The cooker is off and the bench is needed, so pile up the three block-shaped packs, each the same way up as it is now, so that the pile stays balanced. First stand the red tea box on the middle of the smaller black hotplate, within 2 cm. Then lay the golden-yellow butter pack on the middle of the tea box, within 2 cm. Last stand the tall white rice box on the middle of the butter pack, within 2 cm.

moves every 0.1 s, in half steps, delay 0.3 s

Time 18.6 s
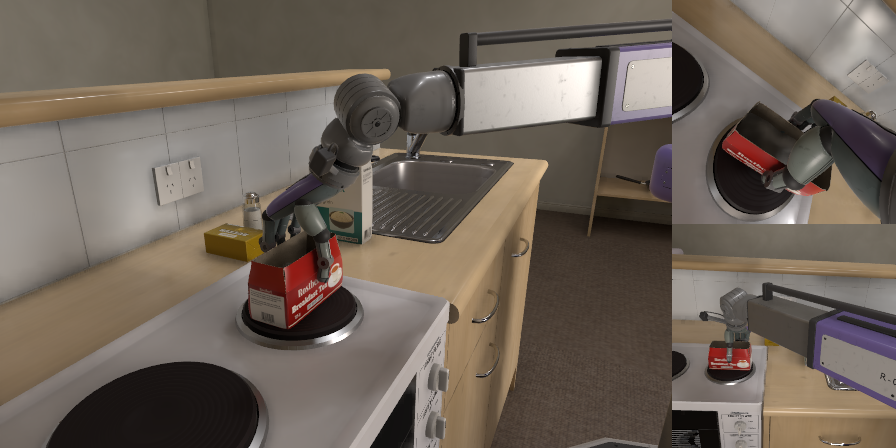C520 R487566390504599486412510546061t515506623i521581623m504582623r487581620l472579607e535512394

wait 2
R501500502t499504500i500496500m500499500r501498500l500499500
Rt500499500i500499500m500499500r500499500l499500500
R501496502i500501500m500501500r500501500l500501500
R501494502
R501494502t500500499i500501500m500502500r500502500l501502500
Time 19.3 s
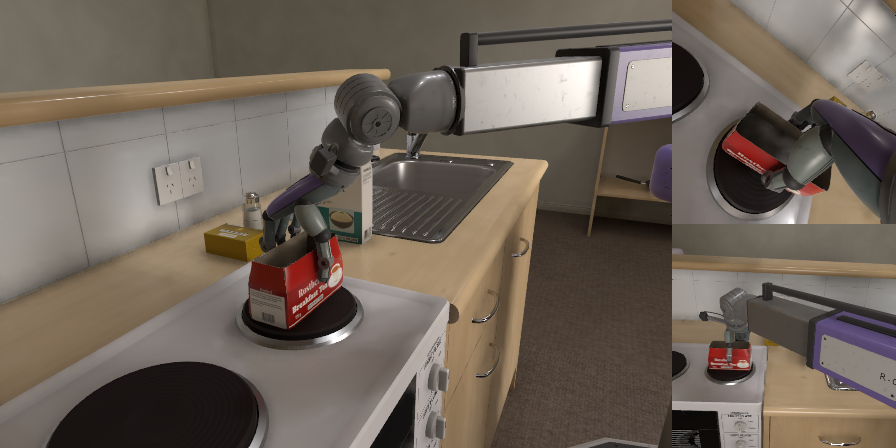C520 R487566390504599486412510546063t515504623i521582623m504582623r488581620l472579607e535512394

Rt500499500i500501500l500502500
Rt500495499i500505500m500505500r500505500l500505499
Ri500509499m500509500r500510500l500507498
Rt500495499i500511498m500511500r500512500l500509497
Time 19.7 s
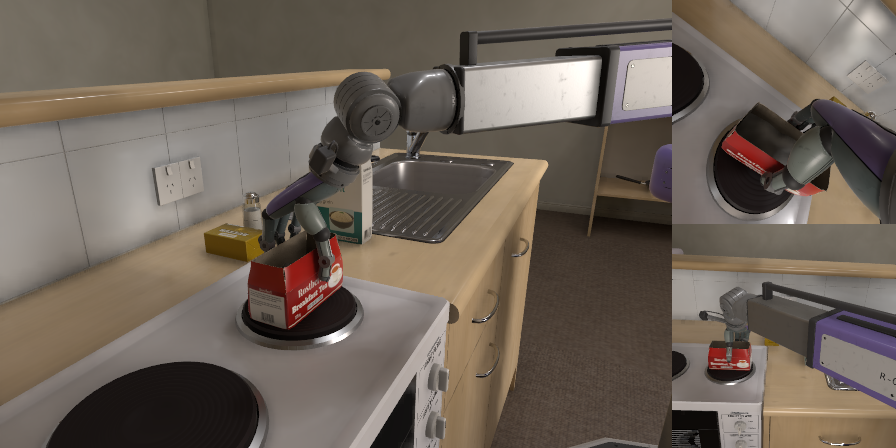C520 R487565390504599486412510546066t516503623i521584623m504584623r487583620l473582606e535512394

Rt500495500i500511498m500511500r500512500l500511496
R503490501500496500500t500494500i500509498m500510500r500511500
R503470501503490501500r500506500l499508496
R499446507505480502500r500503499
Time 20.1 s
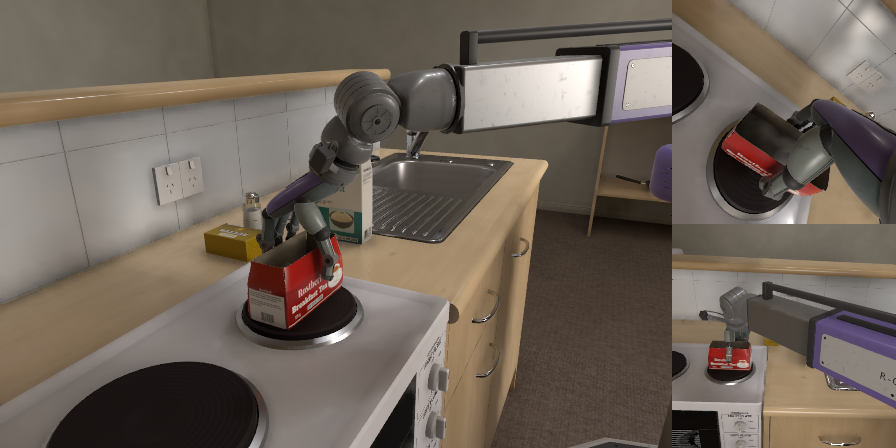C520 R487565390504599486412510546084t515497622i521596621m504596623r487596620l472592603e535512394

R492424518511464503500
R480422534514450504500t500501500
R468446554515444506500
R461478570515442506500
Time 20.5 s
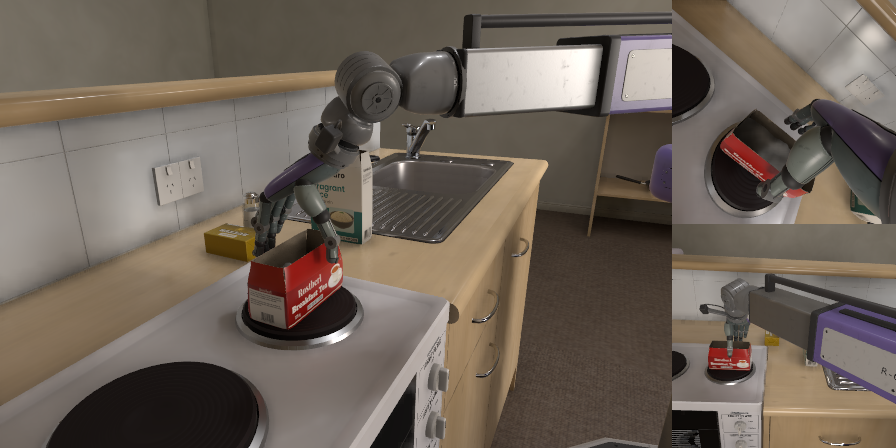C520 R486555392505600492406507533093t515492622i521601620m504602623r487602619l472599600e535504397

R462504571516440505500
R463516569516440505500
R462522567515440506500
R463522566515440506500
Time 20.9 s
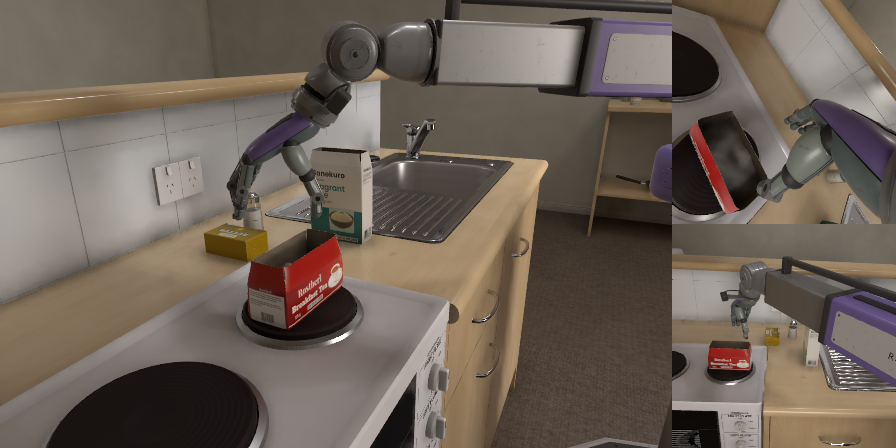C520 R478549405502600505400503491093t515493622i521601620m504602623r487602619l471600600e529499412

R463524569517440506500
R462524571517440506500
R460524577517440506500
R456526582516440505500
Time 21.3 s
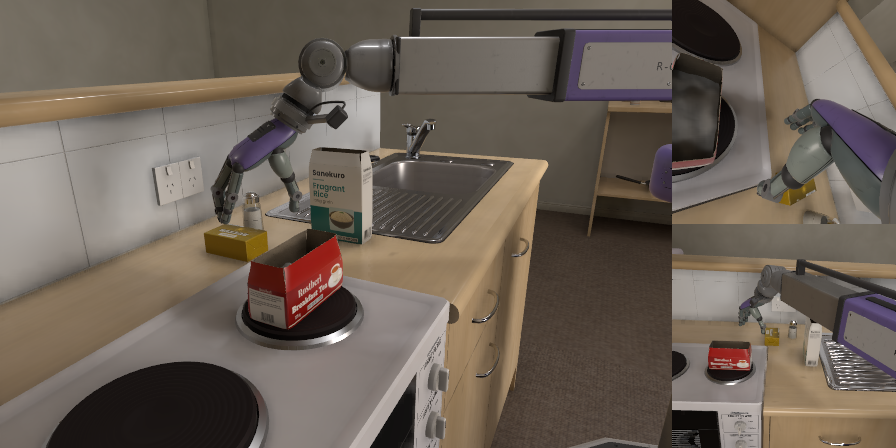C520 R470554419494599516414503450093t515493622i521601620m504602623r487602619l471600599e520504429

R453528585514446504500
R456528582512458505500
R466520567508476502500
R478512542503490501500
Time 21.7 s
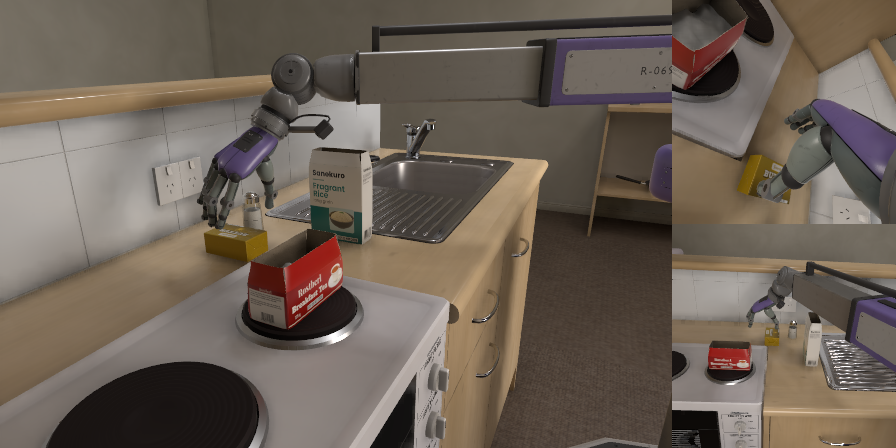C520 R460560436483596522441508419093t515493622i521601620m504602623r487602619l471600599e507508447

R490504519
hold
hold
R503498501
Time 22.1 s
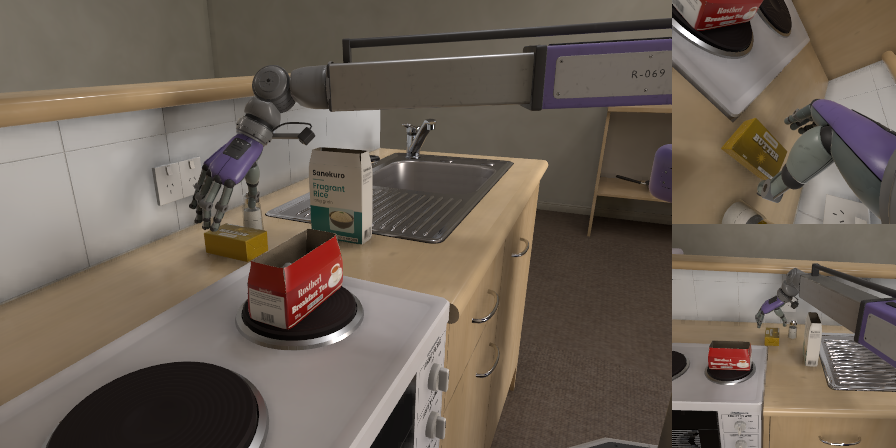C520 R454564446479595522451510413093t515493622i521601620m504602623r487602619l471600599e500511457

Ri500499500r500498500l500499500
R504508503t500504500i500496501m500496500r500494500l500497502
R505520504i500497501r500494500l500498501
R506536506t500504500i501500500m500496500r500494500l501500500
R505546504t499504500i500499501m500496500r500494500l500499501
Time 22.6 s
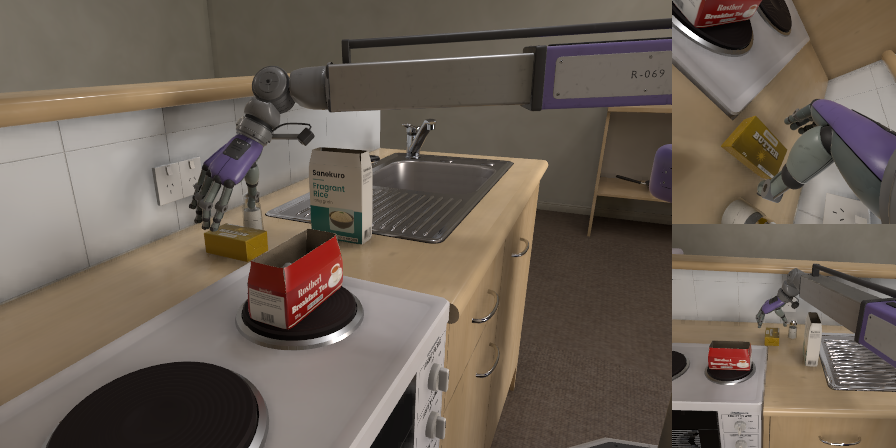C520 R454564446479595522451510413092t515494622i521600620m504602623r487601619l472599600e500512457

R504544503t499504500i500497501m500496500r500494500l500497502
R503534501t500504500i500497501m500496500r500494500
R503518501t500504500i500496501m500496500r500494500l500496502
R503506501t500504500i500495501m500495500r500494500l500496502
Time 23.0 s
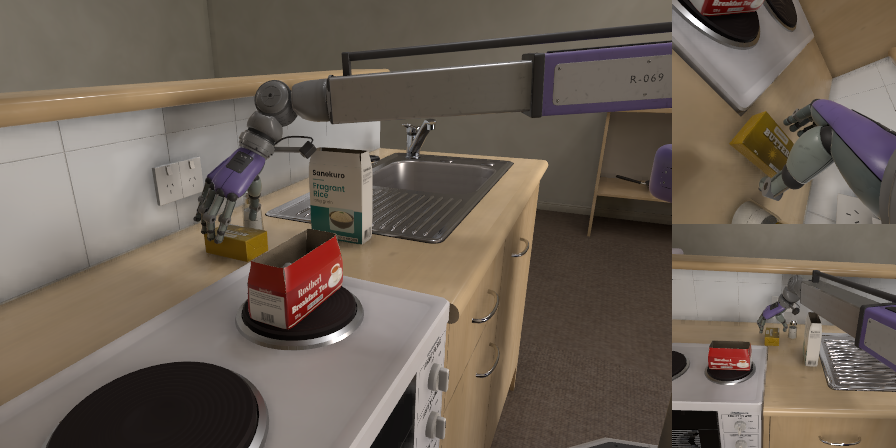C520 R455572447479595522451510413083t515499622i521598621m504596623r487593619l472597601e500520458

Ri500495501m500495500r500494500l500496502
Rt500503500i500496501m500495500r500499500l500496502
Rt500503500i500496501m500495500l501496501
Rt500503500i500493501m500495500l501496501
